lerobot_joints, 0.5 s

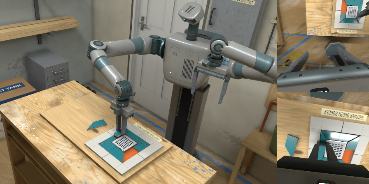R joints 96 23 -104 94 -86 78 -100, 628 -82 54, 0 0 -100, 19 98 0, 27. L joints 120 54 -86 121 -60 104 -109, 444 274 328, 0 0 -100, 0 -100 0, 128. Torso joints 695. Camera 1594 582 974, -74 -44 -50, -55 83 8
{"right_j1.pos": 95.8, "right_j2.pos": 23.3, "right_j3.pos": -104.2, "right_j4.pos": 93.6, "right_j5.pos": -85.7, "right_j6.pos": 77.6, "right_j7.pos": -99.7, "right_grip.pos": 21, "left_j1.pos": 119.8, "left_j2.pos": 54.5, "left_j3.pos": -86.0, "left_j4.pos": 121.2, "left_j5.pos": -59.9, "left_j6.pos": 104.3, "left_j7.pos": -108.8, "left_grip.pos": 100, "t1.pos": 695.4}

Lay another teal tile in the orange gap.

{"right_j1.pos": 95.5, "right_j2.pos": 23.1, "right_j3.pos": -104.3, "right_j4.pos": 93.1, "right_j5.pos": -85.9, "right_j6.pos": 77.6, "right_j7.pos": -100.0, "right_grip.pos": 17, "left_j1.pos": 119.8, "left_j2.pos": 54.5, "left_j3.pos": -86.0, "left_j4.pos": 121.1, "left_j5.pos": -60.0, "left_j6.pos": 104.3, "left_j7.pos": -108.8, "left_grip.pos": 100, "t1.pos": 695.4}
